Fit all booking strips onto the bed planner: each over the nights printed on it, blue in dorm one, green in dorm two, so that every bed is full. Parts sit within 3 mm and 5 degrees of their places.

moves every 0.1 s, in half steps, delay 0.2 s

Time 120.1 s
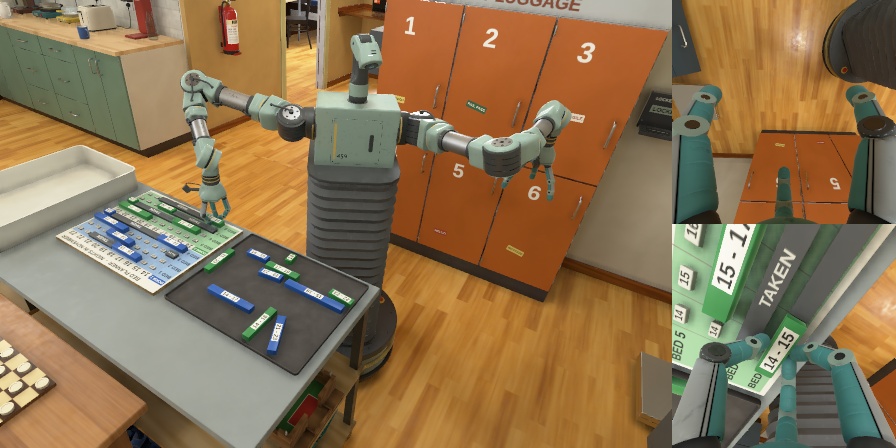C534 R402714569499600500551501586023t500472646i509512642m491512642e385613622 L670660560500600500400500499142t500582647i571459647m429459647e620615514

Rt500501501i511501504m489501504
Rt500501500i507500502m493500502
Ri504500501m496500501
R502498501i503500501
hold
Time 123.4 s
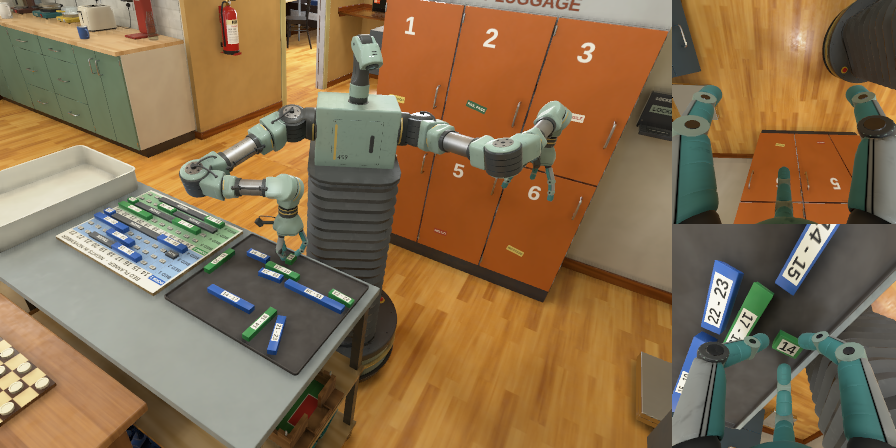C534 R474713521500600499544501590039t500472646i524514647m476514646e405655533 L670660560500600500400500499142t500582647i571459647m429459647e620615514

hold
hold
hold
R497514503
R497526503503500500500t500504500i496498500m503498500
R497530503t500511500i489494500m510494500
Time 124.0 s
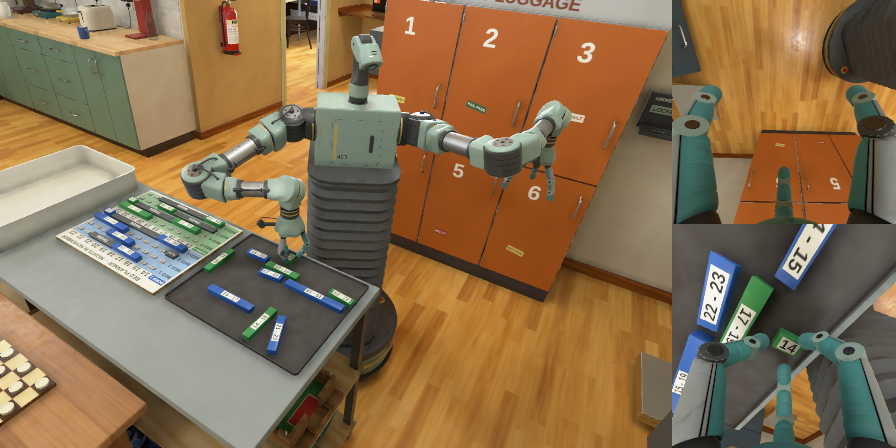C534 R475714521500600499544501590039t500472646i524514647m476514646e405656533 L670660560500600500400500499142t500582647i571459647m429459647e620615514

R499520502t500511500
R499510502t500511500i493496500m510494500
R499504502t500503497i492496495m507497496
Rt500511493i481490487m518491488
Rt500517488i472485479m527486480
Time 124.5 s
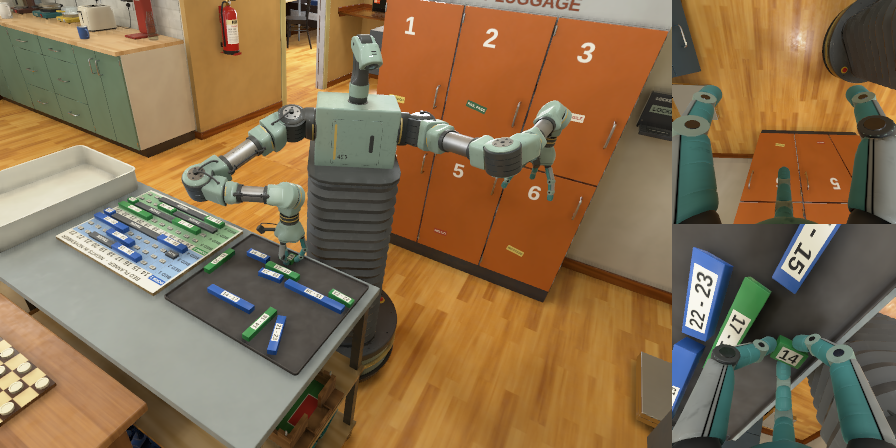C534 R474718522500600501544499590023t500482647i518510648m482510648e405658534 L670660560500600500400500499142t500582647i571459647m429459647e620615514

Rt500518490
R499496502
R499490502t500516491i473488482
R500482503m527488483
R500468503
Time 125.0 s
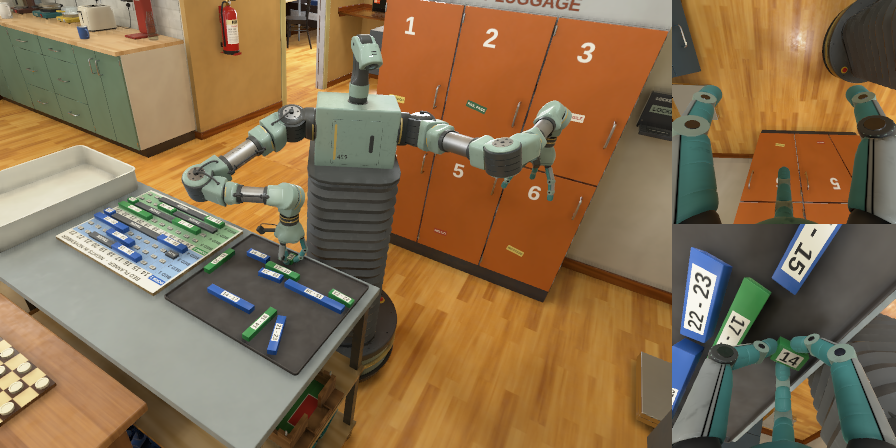C534 R474718522500600501544499590020t500483644i517508645m483508645e405658535 L670660560500600500400500499142t500582647i571459647m429459647e620615514

R499458502
R486450501500492500500
R467450501500484500500
R435456502500468500500
R405466506500454500500m527489482
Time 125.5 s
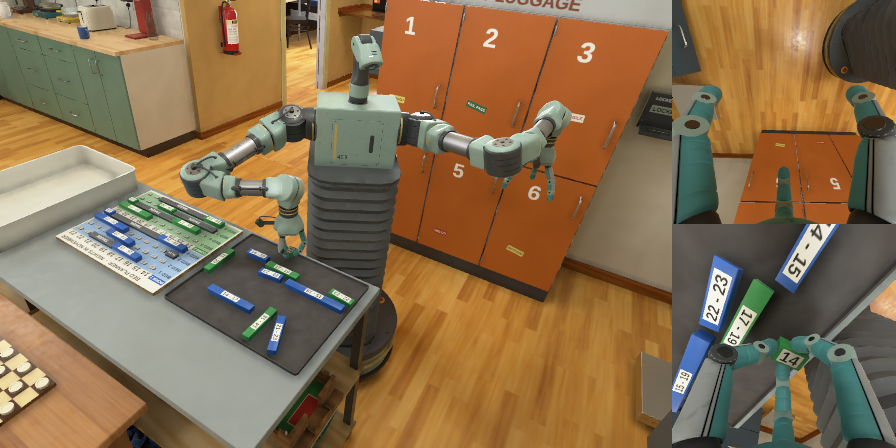C534 R472709521500600501540499592020t500484644i516508645m483508645e403652534 L670660560500600500400500499142t500582647i571459647m429459647e620615514

R376480512498438499500
R362490519498430499500
R356496529500424500500
R358498536499422502500i472489482m528489482
R362498544499422502500
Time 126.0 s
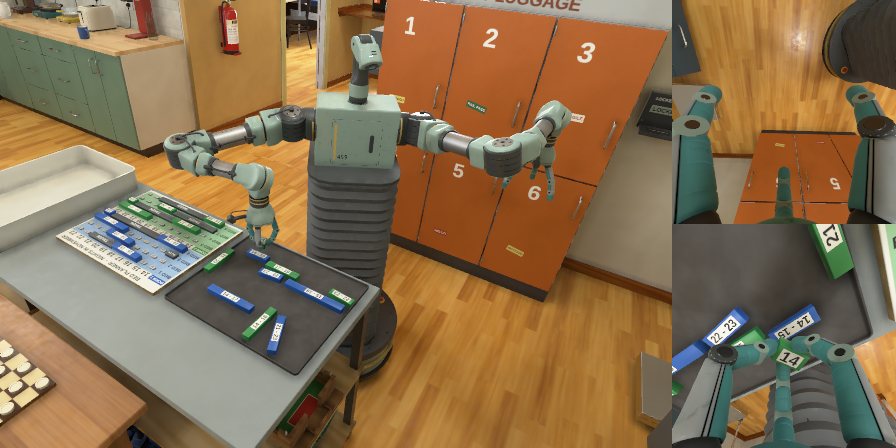C534 R445705524501600500494500600020t500484644i517508645m483508645e385639560 L670660560500600500400500499142t500582647i571459647m429459647e620615514

R365498550499422502500
R368500561500422500500
R372502566500422500500
R383506571499428502500
R400510567499438502500t500515492m528490482e510468596
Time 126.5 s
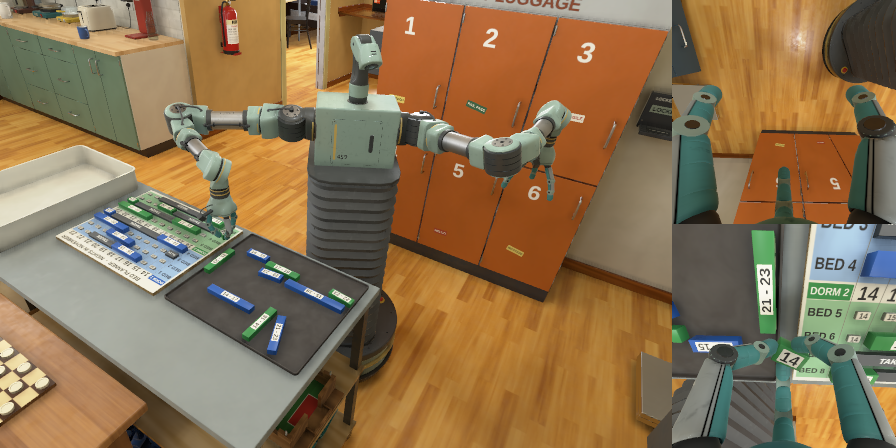C534 R414706537501600500437500578020t500484644i516508645m483509645e378628595 L670660560500600500400500499142t500582647i571459647m429459647e620615514

R429514552499454502500e509478566
R454516535500468500500
R477512517
hold
Rt500514493i471489482m529490482
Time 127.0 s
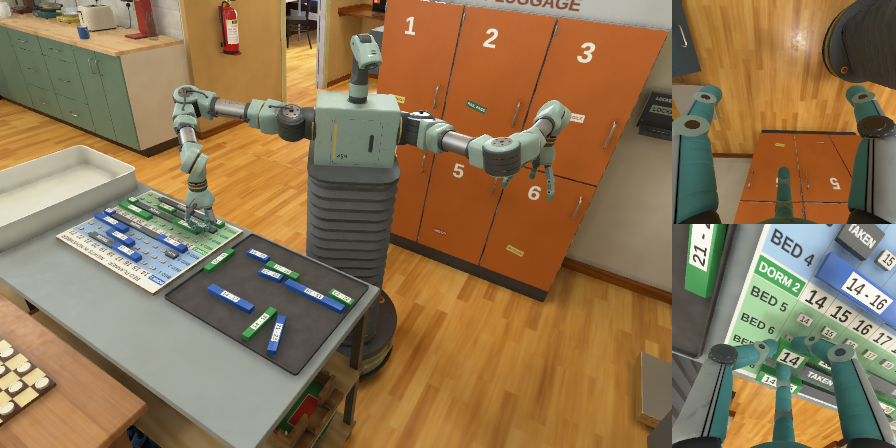C534 R398709547501600500415501552020t500484644i517508645m483509645e380622610 L670660560500600500400500499142t500582647i571459647m429459647e620615514

R500496503
R502496504
R502498504
R504510501i470489481m529490481
R504520498500502500500
